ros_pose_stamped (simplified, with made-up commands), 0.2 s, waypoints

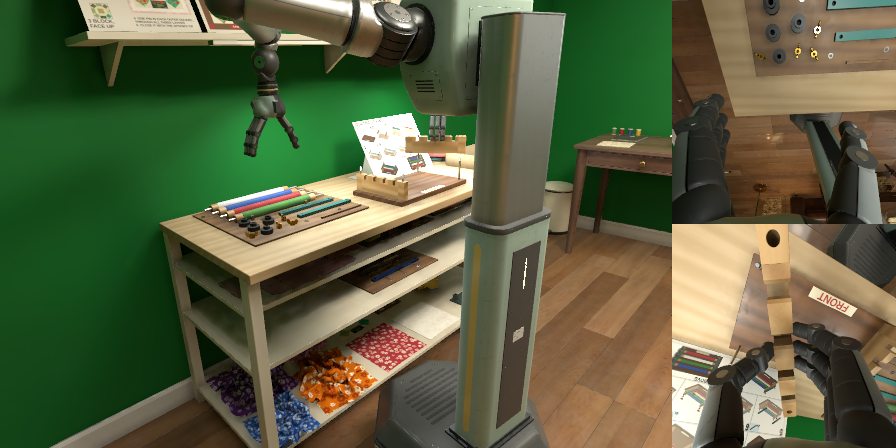R 543 -454 213, -2 5 -100, -59 81 5, 16, tips 0 -18 144, 23 16 146, 0 16 147, -23 16 147. L 427 369 293, 0 0 -100, 0 -100 0, 126, tips 0 76 145, 23 -74 147, 0 -74 147, -23 -74 147. Base. Camera -724 934 503, 78 -52 -34, -57 -82 -5
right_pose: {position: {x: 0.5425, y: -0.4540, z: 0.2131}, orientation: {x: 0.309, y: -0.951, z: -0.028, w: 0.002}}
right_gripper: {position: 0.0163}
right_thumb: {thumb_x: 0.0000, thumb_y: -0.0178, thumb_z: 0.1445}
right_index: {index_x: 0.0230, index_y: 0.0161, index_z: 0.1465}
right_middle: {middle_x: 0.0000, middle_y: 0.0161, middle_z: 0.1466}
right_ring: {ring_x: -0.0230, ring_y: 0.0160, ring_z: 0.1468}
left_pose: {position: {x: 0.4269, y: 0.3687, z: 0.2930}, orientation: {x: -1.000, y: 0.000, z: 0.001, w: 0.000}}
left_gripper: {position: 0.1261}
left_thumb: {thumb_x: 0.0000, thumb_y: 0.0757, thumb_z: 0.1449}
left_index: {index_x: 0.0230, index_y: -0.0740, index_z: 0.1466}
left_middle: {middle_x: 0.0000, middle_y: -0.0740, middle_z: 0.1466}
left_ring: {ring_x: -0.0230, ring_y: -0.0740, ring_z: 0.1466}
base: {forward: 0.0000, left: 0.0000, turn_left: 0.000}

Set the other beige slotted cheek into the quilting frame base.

right_pose: {position: {x: 0.5414, y: -0.4639, z: 0.2113}, orientation: {x: 0.226, y: -0.974, z: -0.028, w: 0.001}}
right_gripper: {position: 0.0017}
right_thumb: {thumb_x: 0.0000, thumb_y: 0.0032, thumb_z: 0.1355}
right_index: {index_x: 0.0230, index_y: 0.0041, index_z: 0.1424}
right_middle: {middle_x: 0.0000, middle_y: 0.0041, middle_z: 0.1424}
right_ring: {ring_x: -0.0230, ring_y: 0.0030, ring_z: 0.1417}
left_pose: {position: {x: 0.4269, y: 0.3683, z: 0.2933}, orientation: {x: -1.000, y: 0.000, z: 0.001, w: 0.000}}
base: {forward: -0.0001, left: 0.0001, turn_left: 0.000}
